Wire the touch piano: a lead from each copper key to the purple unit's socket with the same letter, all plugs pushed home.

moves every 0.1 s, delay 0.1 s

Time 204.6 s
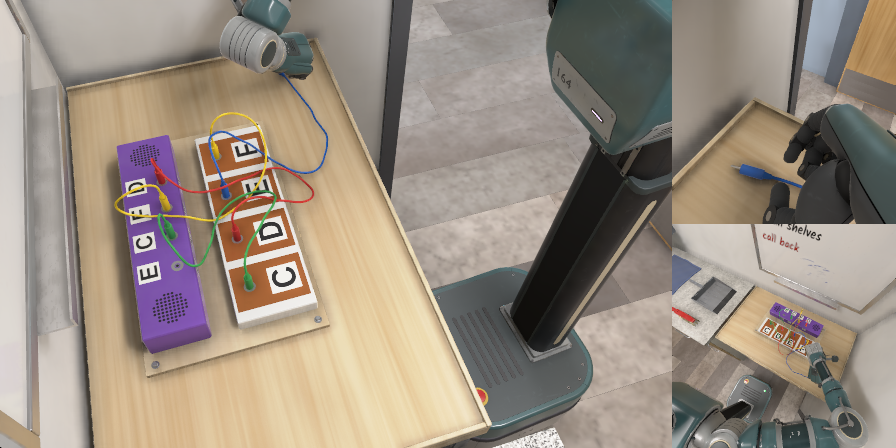C555 R472693482473586544586501551010t517529606i518565608m507543574r490540566l479539560e507611498

hold
hold
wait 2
R501499499
R501499498
hold
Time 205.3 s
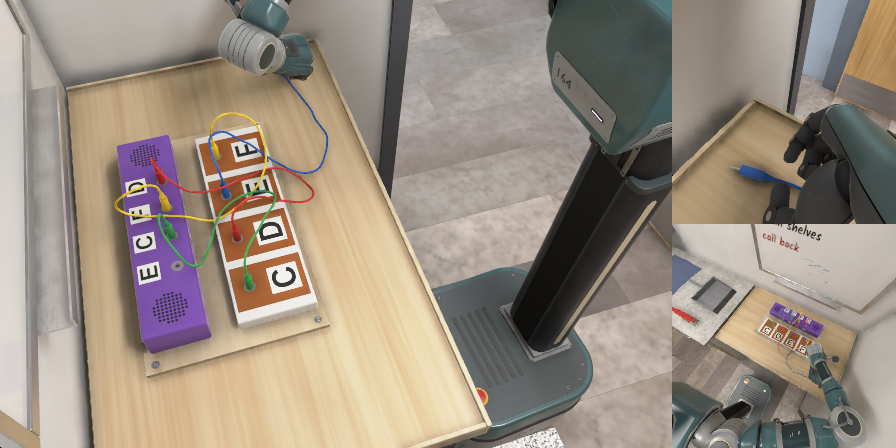C555 R472694483475586543586500551010t517529606i518565608m507543574r490540566l479539560e507612498

hold
R501499500
hold
R500502503500499500500
R499508509500498499500
R499514515500497499500e501503502
R498517518501497499500e501503501
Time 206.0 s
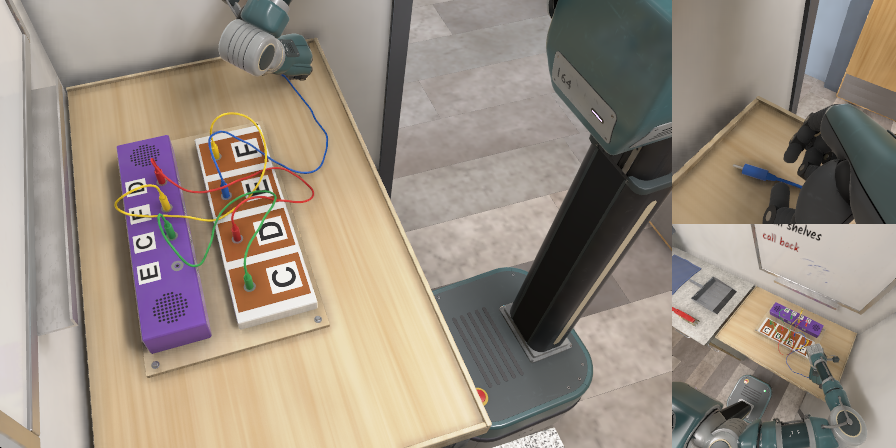C555 R471696485475587543585499553010t517529606i518565608m507543574r490540566l479539560e507613499

R498517515
R498515509500499500500
R498512504t500505500i500495500
R500508501
R501504500i500494500
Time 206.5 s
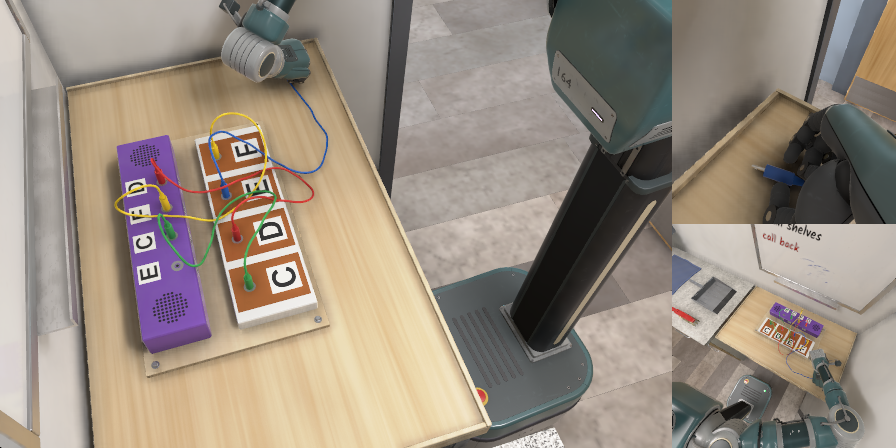C555 R470705491474587543584498555007t517531606i518563608m507543574r490540566l479539560e507615498

Ri501494500
Ri501495500
Ri500499499
Rt500500499i500498498l500500499
R501500499t501503497i501495497m500500497r500500497l501500498
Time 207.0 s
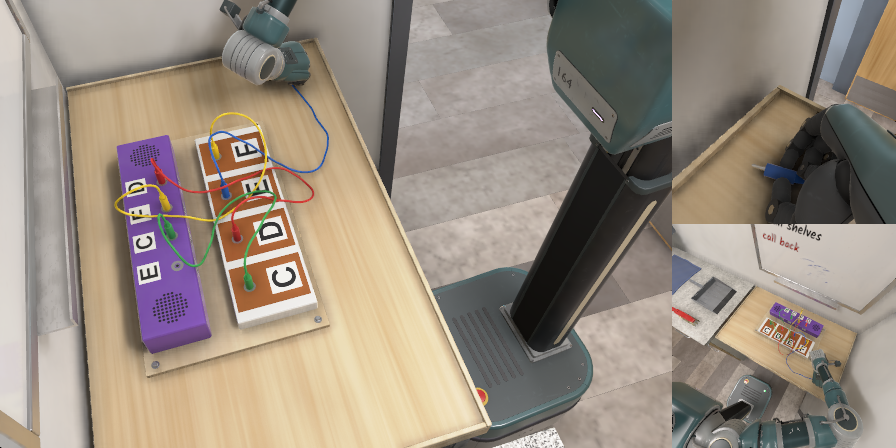C555 R470705491474587543584498555002t517534607i519557608m507543574r490540566l479539560e507615498

R501495499t501505497i501494497l501500497
R501487499t500502499i500497499m500500497r500500497
R501479497500502500500t500502500m500500497r500500497l501500497
R500474494500506500500m500500497r500500497
R498475490500509500500m500500497r500500497l500500498
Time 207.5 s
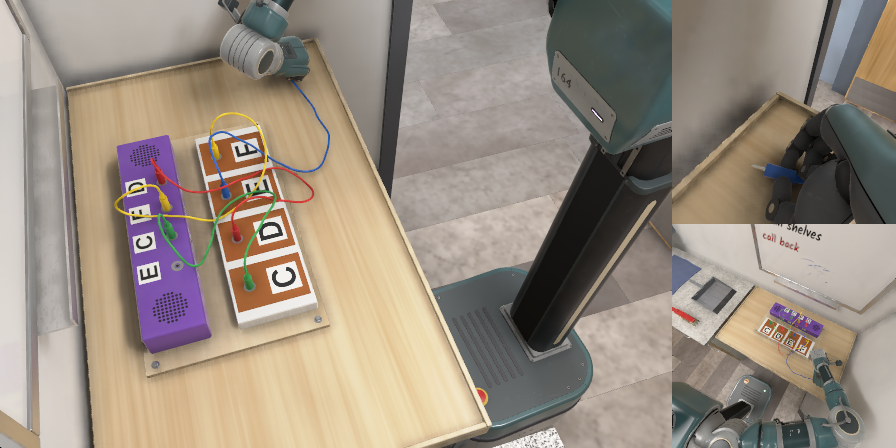C555 R470699491475587543585498553001t518534606i519557608m507543570r491540562l479539556e508613499

R497477488500511500500m500500497l500501498
R498481488500510500500
R499485491500508500500m500501498r499501499l500501499
R500491494500505500500
R500496498
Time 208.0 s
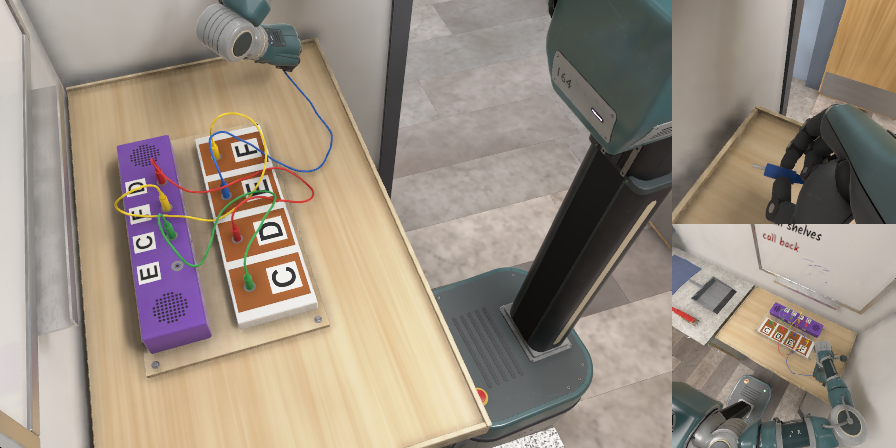C555 R468689485482587546592498538001t518534606i519557608m507544566r490540559l479540553e506611497

Rr500502499l500501499
hold
R502499499
R501495495501501503500e499495498
R500488489502502508500
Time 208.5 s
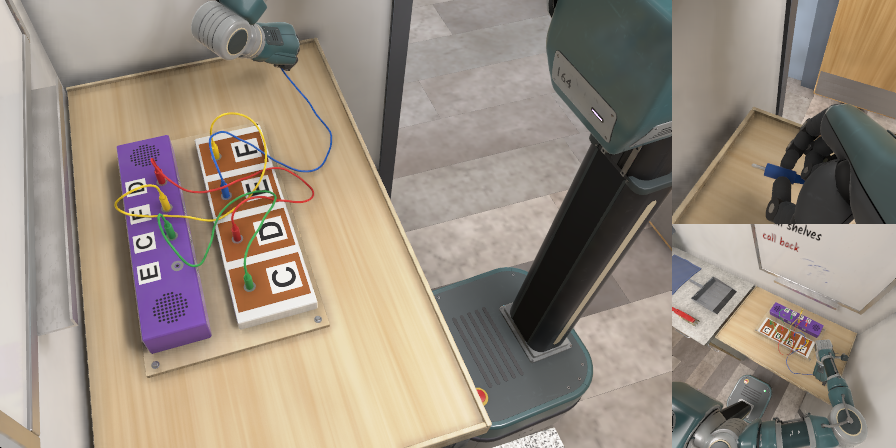C555 R468689485483587547593498537001t518534606i518557608m507544565r490542558l478541552e506611497

R499480480503502513500
R498472473503503518500
R496468467503504522500
R496468464502505524500
R495471463501505525500
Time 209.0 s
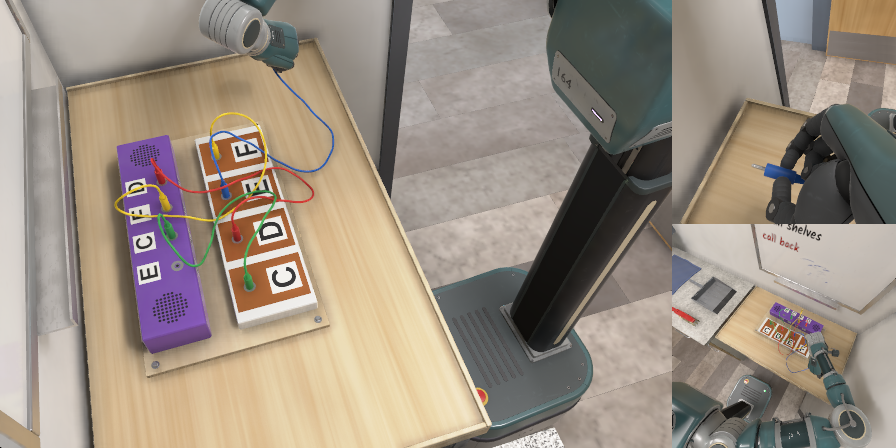C555 R465674471457573553590529532001t518534606i519557608m507544565r490542558l478541552e505605495

R495473463499506525500
R495476463498506525500e492487485
R494478463496506525500
R494480463494506525500
R494482463492506524500
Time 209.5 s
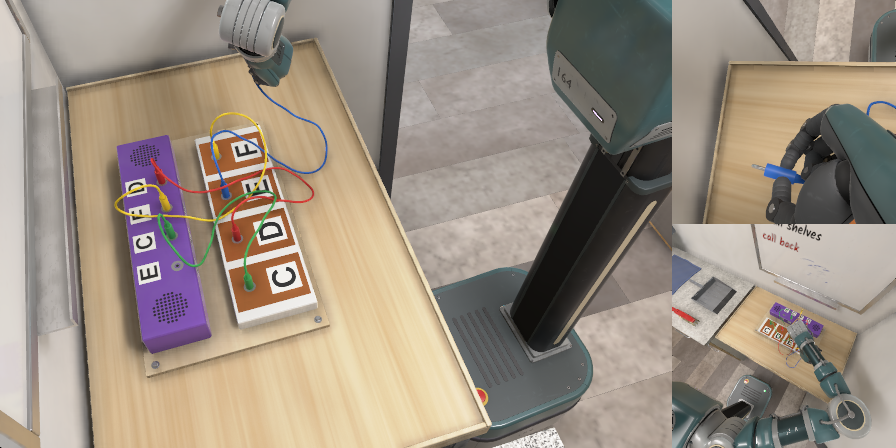C555 R460661451434550556570568521001t518534606i518557608m507544565r490542558l478541552e501599487

R494483463491506523500
R494485462489506523500
R493487462487506522500
R493488463486506521500
R493489464485505520500
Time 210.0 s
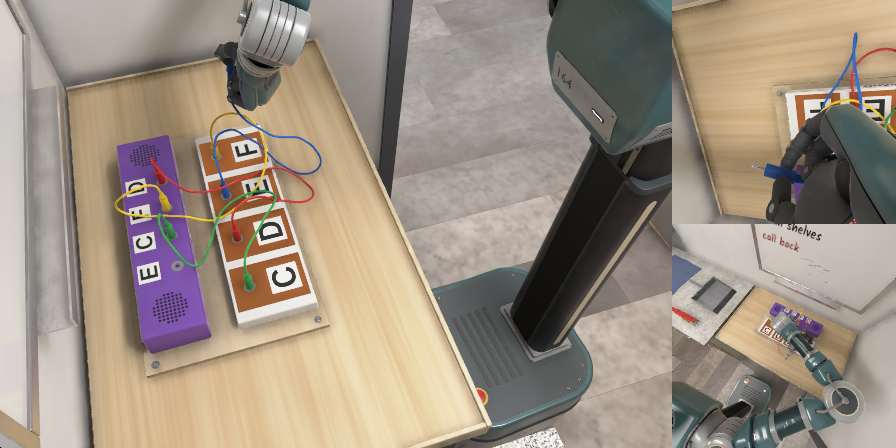C555 R456654433424534556540591500001t518534606i518557608m507544565r490542558l478541552e498597480

R493490463483505519500e495497486
R493492463482505518500t501503498i501496499
R493493463481505517500
R493495464480505515500t501504498i501496498m500500499r500500499
R493496464479504514500i501495497m500501498l500501499
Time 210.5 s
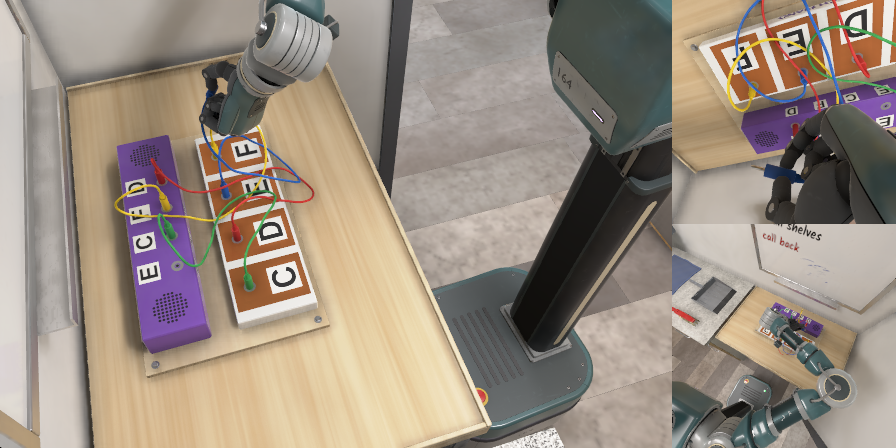C555 R451649414420525554507594466001t518534606i519556608m507544565r490542558l478541552e495597472

R493498464478503513500t500505498i501494497r500501498
R493499464477503512500t500506497i501494497
R493500464476503511500t501507496i501493496e496511490
R493502465476502510500m500500499e497510493
R493503465476502508500t501508496i501492496
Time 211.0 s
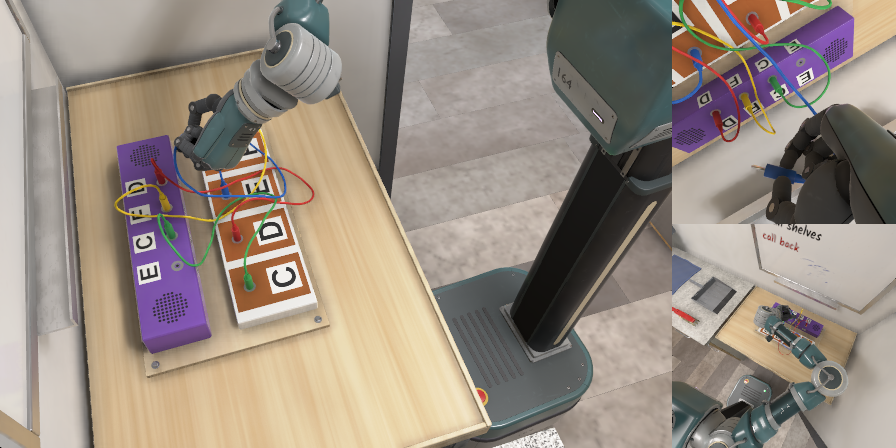C555 R446649394418529549484571431001t518535606i519556608m507545563r490543556l478542551e492601465

R494505466475501507500
R493507465475500506500
R493510466474500505500
R493514467474500504500
R494518467474499503500
